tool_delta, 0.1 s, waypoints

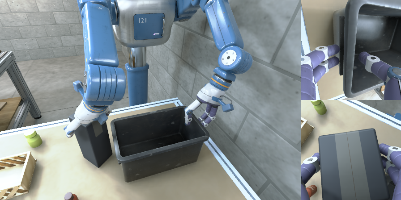R -192 355 363, -44 82 36, 63 -1 78, 91, tips 0 -56 145, 12 52 147, -12 53 147. L 154 390 408, -38 91 -13, -87 -41 -29, 32, tips 0 22 145, 12 -27 146, -12 -28 146. Camera 516, 1 59 81, 100 -1 0

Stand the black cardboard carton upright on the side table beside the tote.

R500500500500501500504t500499500i500505500m500503500 L500499501500500500514t500510501i500496500m500497501
